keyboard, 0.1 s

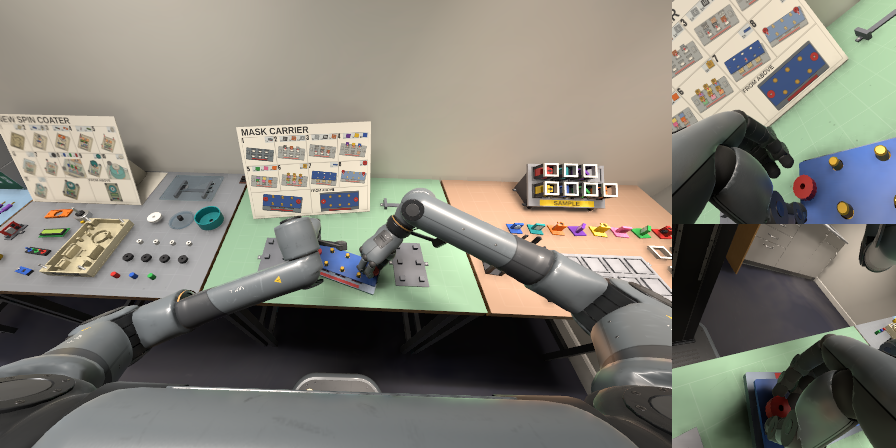R 109 570 293, 0 100 0, -87 0 -49, 18, tips 17 30 123, 25 65 125, 6 63 124, -14 43 56. L -62 545 352, 0 100 0, 3 0 -100, 37, tips 17 -20 124, 26 -74 125, 6 -73 125, -13 -40 67. Base. Camera 618, 0 78 62, 100 0 0

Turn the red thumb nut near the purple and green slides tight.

R> x15 L> d1 f2
